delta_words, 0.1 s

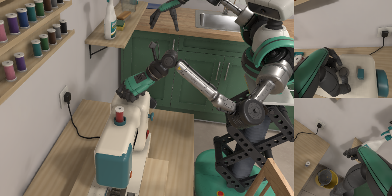R 108 437 1252, 0 100 0, -99 0 15, 96, tips 15 -12 123, 21 106 124, 4 106 125, -13 107 122, -28 104 102. L -25 579 869, -12 95 28, 93 0 37, 17, tips 17 -24 107, 17 -70 107, 6 -44 74, -10 -41 64, -22 -40 59. Camera 1644, 3 55 83, 100 -6 0

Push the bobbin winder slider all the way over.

R right 0 L up 4 ccw 1 tipleft 1 open 1t500500500i500499500m500500500r500500501l500500500
